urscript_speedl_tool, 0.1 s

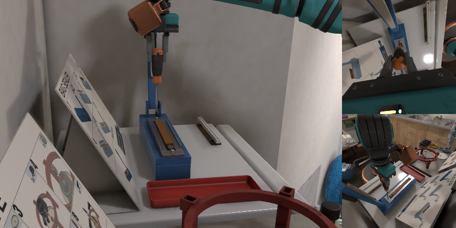R -36 173 1056, -1 100 3, 99 0 17, 31. Camera 429, 1 31 95, 100 -2 0

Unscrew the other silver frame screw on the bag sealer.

speedl(in_tool([0.000, 0.012, 0.000, 0.02, 0.00, 2.02]), a=5)
rq_move(205)
